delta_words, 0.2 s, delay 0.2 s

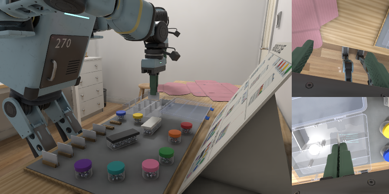R 29 173 718, -1 100 -1, -44 -1 -90, 1. L 74 95 1018, 5 100 -2, -44 0 -90, 90. Base. Camera 265, 0 26 97, 100 0 0

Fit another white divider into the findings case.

R right 30 down 13 away 31 tipright 1 close 1 L right 0 B500500500
